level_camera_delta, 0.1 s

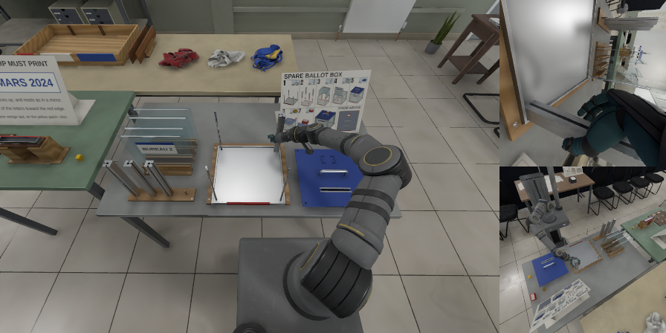R 130 706 636, -3 68 73, -99 8 -12, 40, tips 13 13 105, 18 66 106, 3 65 105. Base. Head 0 56. Camera 819, 0 83 56, 100 0 0

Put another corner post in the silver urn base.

R501491491500500500504t499497500i500503500m500504501
